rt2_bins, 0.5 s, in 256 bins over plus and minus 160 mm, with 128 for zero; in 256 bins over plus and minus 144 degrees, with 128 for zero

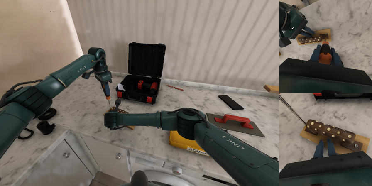R 539 135 34, 67 10 -74, 12 -99 -2, 14. L 605 195 191, 0 -2 -100, 76 65 -1, 33. Base. Head 0 35. Camera 115 0 527, 82 0 -58, 0 -100 0

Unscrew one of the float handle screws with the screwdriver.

0 128 128 128 128 128 128 222 127 127 172 128 128 92 255 128 128 128 128 128
